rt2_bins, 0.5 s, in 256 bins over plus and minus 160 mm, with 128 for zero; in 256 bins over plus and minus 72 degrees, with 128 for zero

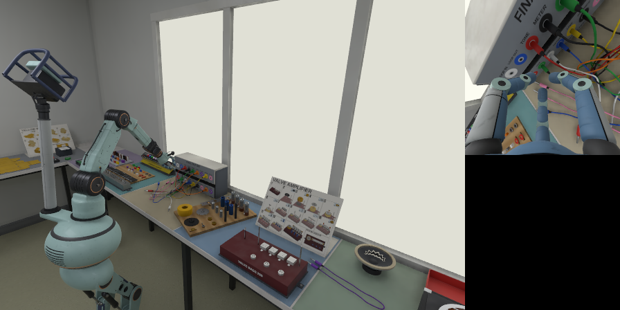R 635 -58 178, 59 -29 -75, -76 11 -64, 25, tips 0 -21 147, 18 10 147, -17 10 147. Base. Camera -872 -1080 857, 89 33 -31, 35 -94 2

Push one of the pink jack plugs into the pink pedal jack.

0 124 162 82 135 123 139 211 128 128 128 128 128 128 128 128 128 128 128 128
